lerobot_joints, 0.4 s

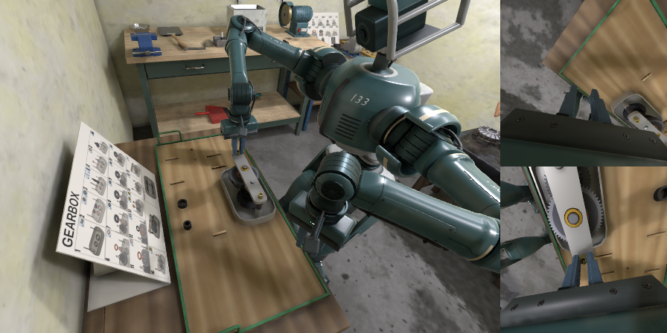R joints 113 34 -115 115 -77 72 166, 391 -113 140, 0 0 -100, 100 -1 0, 13. L joints 112 70 -101 118 -79 96 -104, 381 308 206, 0 0 -100, 48 -88 -1, 25. Torso joints 362. Base. Camera 622 505 676, -31 -67 -68, -93 36 7
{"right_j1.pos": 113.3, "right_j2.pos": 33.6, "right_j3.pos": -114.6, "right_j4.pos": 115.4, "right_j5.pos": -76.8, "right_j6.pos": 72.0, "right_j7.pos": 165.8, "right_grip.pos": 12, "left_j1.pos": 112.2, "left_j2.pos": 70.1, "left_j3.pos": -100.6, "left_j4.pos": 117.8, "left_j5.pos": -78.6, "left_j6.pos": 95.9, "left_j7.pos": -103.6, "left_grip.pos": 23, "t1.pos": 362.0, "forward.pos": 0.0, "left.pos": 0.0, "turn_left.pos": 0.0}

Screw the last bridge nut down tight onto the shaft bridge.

{"right_j1.pos": 113.3, "right_j2.pos": 33.7, "right_j3.pos": -114.6, "right_j4.pos": 115.4, "right_j5.pos": -76.8, "right_j6.pos": 72.1, "right_j7.pos": 165.8, "right_grip.pos": 21, "left_j1.pos": 112.2, "left_j2.pos": 70.1, "left_j3.pos": -100.7, "left_j4.pos": 117.8, "left_j5.pos": -78.6, "left_j6.pos": 95.9, "left_j7.pos": -103.6, "left_grip.pos": 23, "t1.pos": 362.1, "forward.pos": -0.1, "left.pos": 0.0, "turn_left.pos": 0.0}
